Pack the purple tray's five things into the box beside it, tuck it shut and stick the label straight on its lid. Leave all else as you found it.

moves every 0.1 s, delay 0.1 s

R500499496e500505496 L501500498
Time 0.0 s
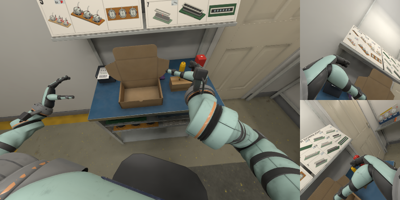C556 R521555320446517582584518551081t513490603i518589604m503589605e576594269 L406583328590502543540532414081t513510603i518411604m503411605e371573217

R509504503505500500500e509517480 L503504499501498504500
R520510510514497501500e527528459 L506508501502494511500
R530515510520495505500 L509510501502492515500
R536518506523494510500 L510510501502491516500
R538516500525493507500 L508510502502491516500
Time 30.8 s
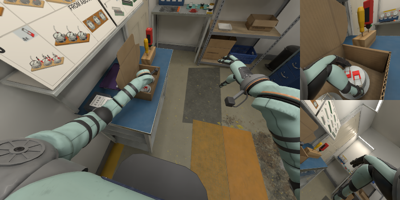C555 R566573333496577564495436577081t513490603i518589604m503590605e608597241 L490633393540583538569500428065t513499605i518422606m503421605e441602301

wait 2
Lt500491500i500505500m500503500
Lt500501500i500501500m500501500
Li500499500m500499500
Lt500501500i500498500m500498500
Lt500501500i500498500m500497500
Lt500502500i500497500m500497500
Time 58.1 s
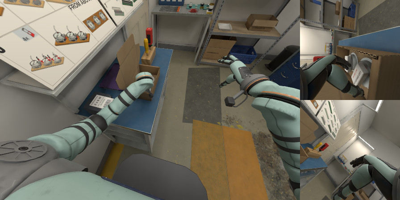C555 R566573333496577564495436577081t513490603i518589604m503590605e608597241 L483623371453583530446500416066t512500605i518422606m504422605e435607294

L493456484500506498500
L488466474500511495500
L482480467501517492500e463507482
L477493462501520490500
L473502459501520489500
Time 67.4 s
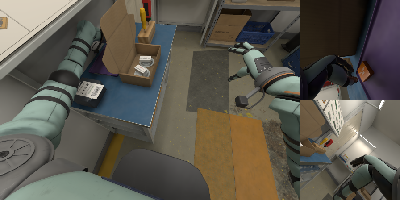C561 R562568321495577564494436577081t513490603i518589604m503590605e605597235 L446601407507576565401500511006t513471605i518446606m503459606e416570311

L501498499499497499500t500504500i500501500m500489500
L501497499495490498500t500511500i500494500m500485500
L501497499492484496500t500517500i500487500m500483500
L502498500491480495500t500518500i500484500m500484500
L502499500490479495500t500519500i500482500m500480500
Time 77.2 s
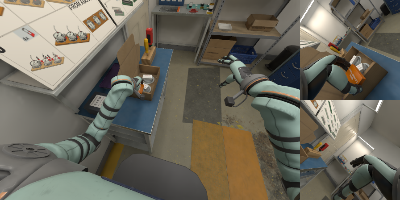C555 R566573334496577564495436577081t513490603i518589604m503590605e605600241 L479611350498598522470520407051t513494604i518430605m503431605e428616278

L512505543488485507500e535475540
L507519537493489504500e509479529
L501529529498494501500
L498529517500497500500
L497523507
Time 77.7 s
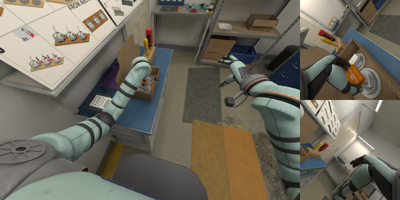C555 R566573333496577564495436576081t513490603i518589604m503590605e605600241 L485617370486599501490500400051t513494604i518430605m503431605e444606297

L497513502
hold
hold
hold
R499498499
hold
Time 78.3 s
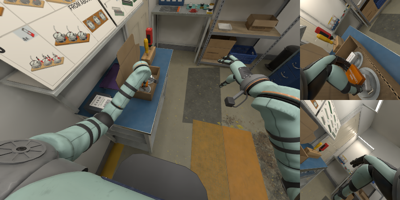C555 R566573333496577564495436576081t513490603i518589604m503590605e605600241 L485624373486599502491500400051t513494604i518430605m503431605e442606297

L498499500
hold
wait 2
Lt501491500i499506500m500503500
Lt501500500i500501500m500501500
Lt500501500i500499500m500499500
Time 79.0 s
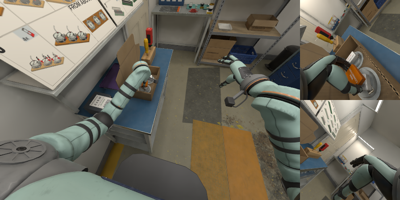C555 R566573333496577564495436576081t513490603i518589604m503590605e605600241 L484624373486599502491500400051t513494604i518430605m503431605e442606297

Lt500501500i501498500m500498500
Lt500501500i500498500m500497500
Lt500502500i500497500m500497500
Lt500507500i500492500m500491500
Lt500512500i500487500m500486500
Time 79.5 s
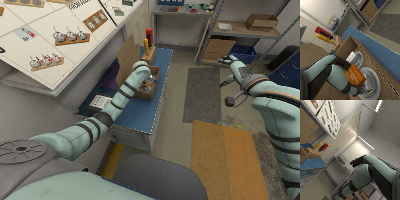C555 R566573333496577564495436576081t513490603i518589604m503590605e605600241 L484624373486599502491500400057t513497604i518427605m503428605e442606297

Lt500512499i499487499m501485500
Li499492499
hold
hold
L499497499
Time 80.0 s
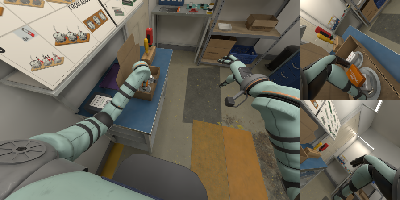C555 R566573333496577564495436576081t513490603i518589604m503590605e605600241 L484624373486599502491500400081t513510603i518413605m504411605e442606297

L499496499i500498499
L500490499
L500479499
L500467498
L501458497e514490510
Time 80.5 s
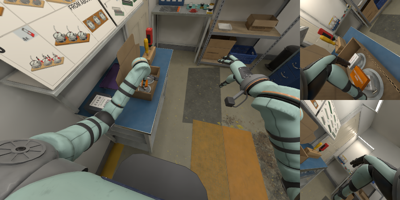C555 R566573333496577564495436576081t513490603i518589604m503590605e605600241 L484619373486599502491500400081t513511603i517414605m504411605e443605298

L503455494502502498500e512491509
L503457490507506496500e504497503
L504464487510509495500e495502499
L505474485511510494500
L505482485511510493500
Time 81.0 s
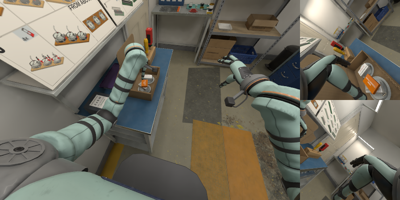C555 R566573333496577564495436576081t513490603i518589604m503590605e605600241 L486598369492599512483510402081t513511603i517415605m504411605e446603300

L505486486511510493500
L505487486511511493500
L505486486511511492500
L505486486511510492500
L505486485511510493500
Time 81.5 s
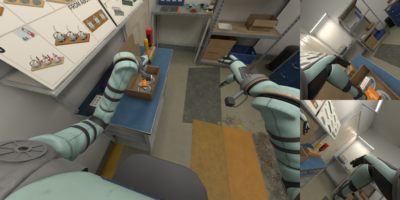C555 R566573333496577564495436576081t513490603i518589604m503590605e605600241 L491588362512593535466537413081t513511603i517415605m504411605e436607295

L505486485511511493500
L505487486511511493500
L504489489511511493500
L502492492512511492500
L500495494509508494500
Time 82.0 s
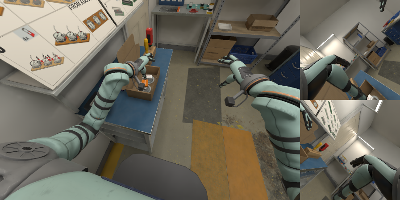C555 R566573333496577564495436576081t513490603i518589604m503590605e605600241 L494582355532581550456559432081t513511603i517415605m504411605e426609289

hold
L500499499501501499500
hold
hold
B500499501
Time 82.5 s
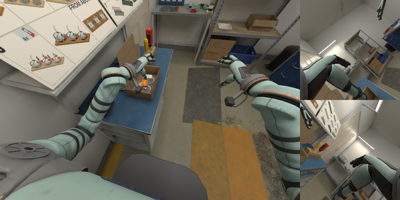C555 R566573333496577564495436576081t513490603i518589604m503590605e605600241 L495581355537576553455564438081t513511603i517415605m504411605e421610286

B501495505
B503490512
B504484518
B505479523
B506474529
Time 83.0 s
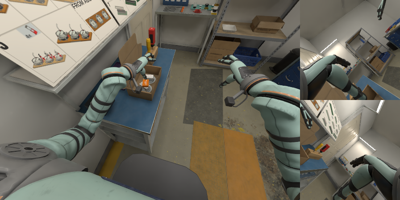C555 R567573334496577564494436577081t513490603i518589604m503590605e605600240 L495581355538576552455564438081t513511603i517415605m504411605e421610287

B508469535
B509464540
B510459545
B512455550
B514451555
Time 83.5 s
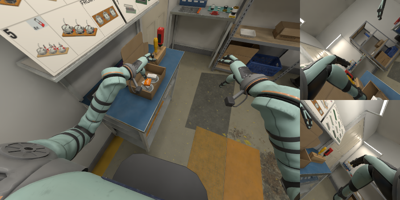C555 R567573334496577564494436576081t513490603i518589604m503590605e603600239 L495581355538576552455565438081t513511603i517415605m504411605e421610288

B514448559
B515443564
B517441566
B518438569
B518436572
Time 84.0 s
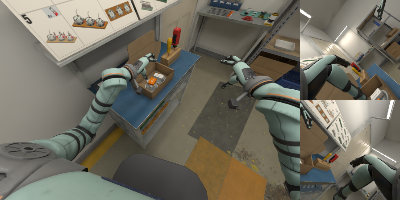C556 R568572331496576564494436576081t513490603i518589604m503590605e605600234 L496581352538576553455565438081t513511603i517415605m504411605e423611286

B519435574
B520433575
L502501501 B520431576
B519430577
B520430578
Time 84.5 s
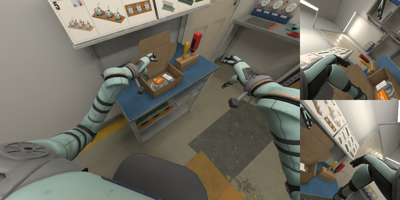C556 R570572332496577564494436576081t513490603i518589604m503590605e609600235 L498581354538576553456565438081t513511603i517415605m504411605e427611288

B520430581
B520431579
B520433577
B520435575
B520435574
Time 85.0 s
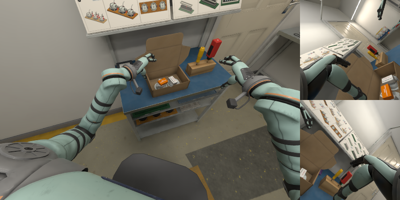C556 R568572332496577564494436576081t513490603i518589604m503590605e605600235 L496581353538576553456565438081t513511603i517415605m504411605e423611286

B519437571
B518439568
B516443564
B514446561
B513449557
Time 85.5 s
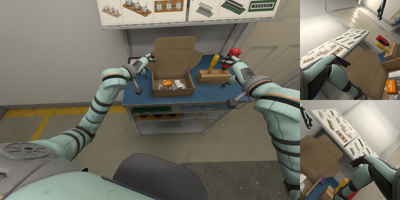C556 R567573331496577564495436577081t513490603i518589604m503590605e604600234 L495581352537577552455564438081t513511603i517415605m504411605e421611285

B513452553
B512456549
B510461544
B509466538
B508471533
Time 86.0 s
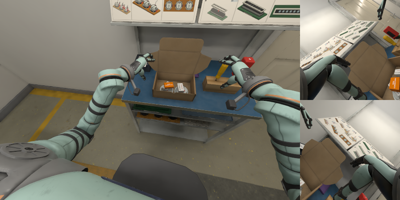C556 R565572329496577564495436576081t513490603i518589604m503590605e602600235 L493581351537576553455564438081t513511603i517415605m504411605e418611282

B507476528
B505481521
B503486515
B502491510
hold
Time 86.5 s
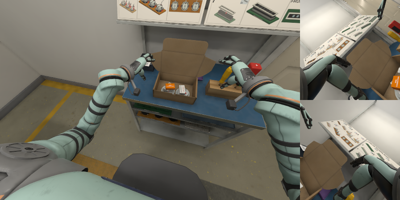C556 R565573329496577564495436576081t513490603i518589604m503590605e603600235 L493581350537577553455564438081t513511603i517415605m504411605e418611280

hold
hold
R497509504 L506493505502500499500
R495518511499501500500 L516486512504500497500
R494525516 L525483519507500495500
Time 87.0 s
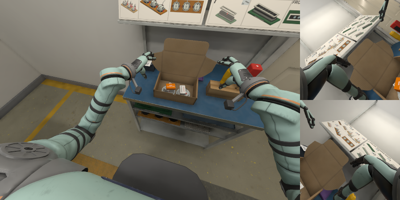C556 R565574330496577564495436576081t513490603i518589604m503590605e604601236 L494579352538576553456565439081t513511603i517415605m504411605e421610282

R493529519499501500500 L530481524509500493500
R492532520499501500500 L531479527509500493500
R490533520499501500500 L532479528509500493500
R490534520 L534484527511500493500
R492534518500501500500 L535492526512500492500
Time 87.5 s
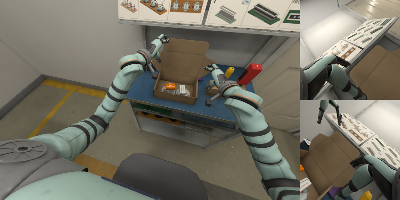C556 R561590341497578562496438578081t513490603i518589604m503590605e595607237 L510569366546563563464578449081t513511603i517415605m504411605e435607291

R494533515 L532507524511500492500
R494532512499500500500 L527519522509500493500
R496527507 L518520519
R497520502 L510515515502500499500
R498511499 L501510502
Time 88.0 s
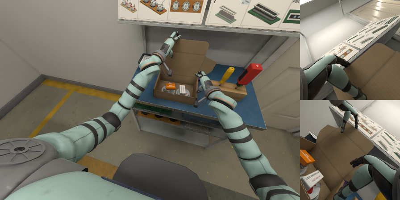C556 R558609350498579561497439579081t513490603i518589604m503590605e587611238 L527573382552546572473589463081t513511603i517415605m504410605e449605292

L496508488
L494508481i500498499
L494509479
Rt501498499 L494511480
Rt501497499 L494514481i501503501
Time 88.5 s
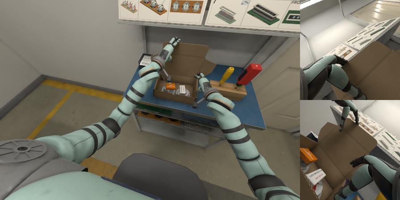C556 R558610350498579561497439579081t512491604i518589604m503590605e587611238 L525576375552545572474589463081t513511603i517407603m504410605e449609288

L495519483i501505502
L496523486i501508503
Rt501497499 L496526489497500502500i500512505
Rt501497499 L497529492495500504500i500517507
Rt501497499 L498531496494500505500i499520508
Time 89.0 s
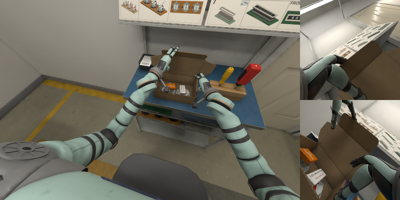C556 R558610351498579562497438579081t513490603i518589604m503590605e587611239 L523582367553544572475590464081t513511603i519399599m504410605e447616279

Rt501497499 L498527497494500505500i499514505
L499524499494500505500
L500523502494500505500i499506501
L501521506495500504500i499505501
Rt500498499 L501519508495500504500i500504501
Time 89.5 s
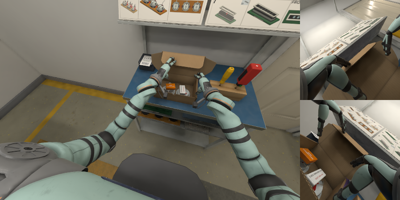C556 R558610350497579561497439579081t513489603i518589604m503590605e587611238 L522596366549555568468583455081t513510603i518415606m504409605e444617275

L501512506i500501501m500504501
L500505502i500499500m500505501
Rt500499499 Li500495499m500506501
Rt501500499 Li500494498m500507501
Rt501501500 L499502499m500508501
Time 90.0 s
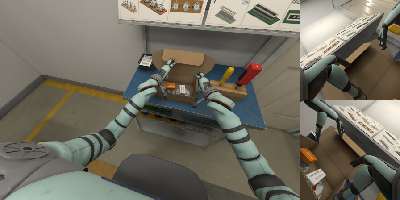C556 R558610350497579561497439579081t513489602i518589604m503590605e587611238 L523600368547559565465581452081t513511603i518415606m504407604e444616277

Li500498499
R501493499t498502500 L496501495t499494501i500505500m500510501
R504480499t501502500 L490499488t499489501i500510500m500514501
R511468499501504503500t499500501e507489516 L484496487498500500500t500488501m499514501
R518461501502510509500t500499501e500491518 L480492492498499499500t500488500i500505498m500512500
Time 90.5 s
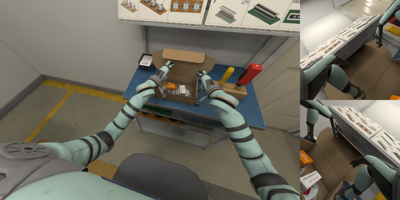C556 R559604350497579561498439579081t513491602i518589604m503590605e588610238 L520600365547560565465580451070t513503604i517422607m504419605e442617275

R524462508502514513500t498499501 L475488499498499499500t500495500i500500499m500505500
R529467517502515514500t501499500 L472486506497498499500m500501500
R531478526502516514500t501500500 L472486514497498499500t500495500i500505500m500502500
R531490533503516514500t501500500 L473487520497498499500t500498500i500503500
R525502531503516514500 L475488523497498499500t500495500i500503500
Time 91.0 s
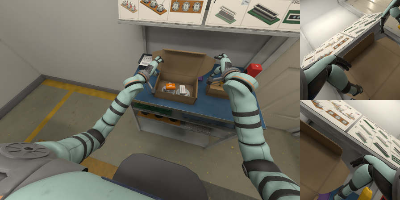C556 R575588360495576565534440573081t513489603i518589604m503590605e585607249 L506593369546562563468578447054t513494605i517427605m504427605e432615278

R516511523503516514500 L477489525497498499500t500501500
R504520508502516514500e476500513 L479490526497498499500t500501500
R493528494502516514500e480506502 L480491528497498499500t500501500
R489528492502513511500e487504500 L482493529497497498500
R490523499501508506500e496497505 L484495530497497498500
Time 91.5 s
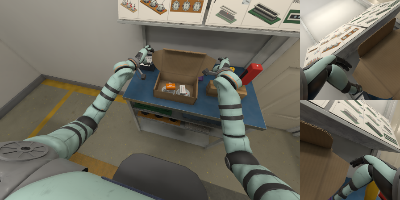C556 R579595367494572569566451557081t513489603i518589604m503590605e573608254 L495588382545565561471575441053t513493605i517428605m504428605e423606289

R494515502501504503500e500493509 L489498530496497498500
Re501493509 L496502529494496498500
L504505525493496498500
R500501498 L509506519494496498500
L513505513496497499500
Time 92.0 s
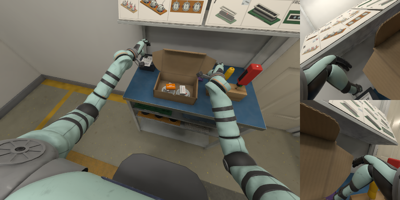C556 R577602368495570571573454551081t513490603i518589604m503590605e571609253 L491588401545569557479570431053t513493605i517428605m504428605e425598299

L517504508498498500500
L514503503499499500500
L507501499
hold
hold
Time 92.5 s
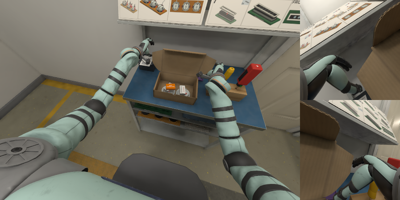C556 R577602368495570571573454551081t513489603i518589604m503590605e571609253 L497590405544571556481568429053t513493605i517428605m504428605e433596302

R497500500500501500500e502492512 L508501498
R494500501e503491513 L514501497500501500500
R493499493e506494506 L509498489
R491498483500500500500e509498499 L502495480
R488498481e509499499 L503495477497503498500t505501500
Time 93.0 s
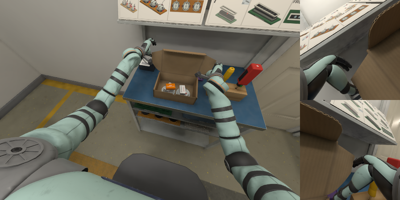C556 R575602366496571571574454550081t513489603i516592603m503590605e572609252 L499589403544571555481568429053t508493604i517428605m504428605e435596301

R485499484i503496502e504499501 L506497478494506497500t506500500
R484499488i503494502e501497503 L509499479491510495500t509500501
R483500489i504493503e499497504 L509500480489512494500t510499501
R483501489498496498500i504495502 L509501484488513493500t510498501
R484501490496493497500 L509502487487514493500
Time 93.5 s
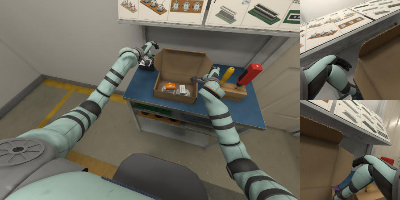C556 R568601360496570571574455549081t513489603i516590604m503590605e573611248 L503589393555574540474560424054t511495604i517428605m504428605e428596301

R485502490495492497500i503495502 L509502490487514494500
R486503491495492497500 L509502492488514494500t505498500
R488503493495492497500i501496501 L510503492488513494500
R490502495495492497500 L511502493489512494500t503498500
R492501496495492497500i500499500 L512502493491511495500
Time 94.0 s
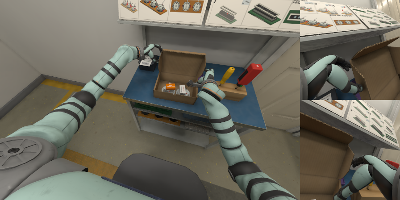C556 R560602355490577563563455564081t513490603i520587605m503590605e575612247 L509591388570571503459544420053t515493605i517428605m504428605e425587307

R493501496496493497500i499500500 L511502491493509496500t502499500
R494503491495492497500 L504502482497505497500t501499500
R495505484495491497500 L497503473502501497500
R497507483496493498500 L494505472505499497500t501500500
R498508485497495499500 L493509475505499497500t501500500
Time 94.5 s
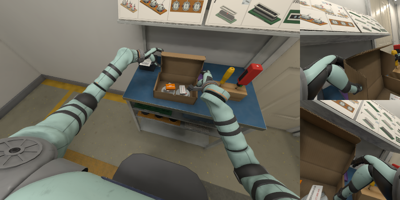C556 R557604350487583555551458575081t513490603i518589604m503590605e579611245 L511593379575566491453543423052t514492605i517428605m504428605e426589306

R498510486498497499500i501499500e508498498 L494513477505500496500t500501500i501501500
R497512487e505500496 L495517478505500496500
R497512488e502501495 L495520481505500497500
R497513488e502502495 L494521482504500498500t500501500i500504500
R497514488i501499500e502502495 L495521484502500499500t499501500i499505500
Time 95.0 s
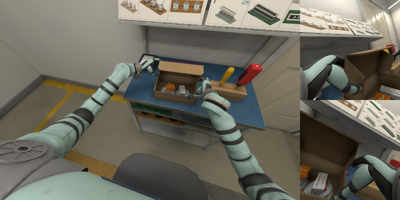C556 R556609344485584552548459578081t513490603i518587604m503590605e581613239 L508599370579562498456553427054t514493604i518425605m504428605e420600295

R499513487i501498500e503501494 L496519487501501500500i499506501
R506501479501498497500i501497501e511499489 L497512492502504503500i499506501
R511488471502496494500i501496501e519496485 L497505497503507505500i499506501
R504480467504494489500i500498501e521494487 L498502500504509507500t501495500i499504500
R492476469506491485500i500504500 L498501501504510507500t501489500i499507500m500503500
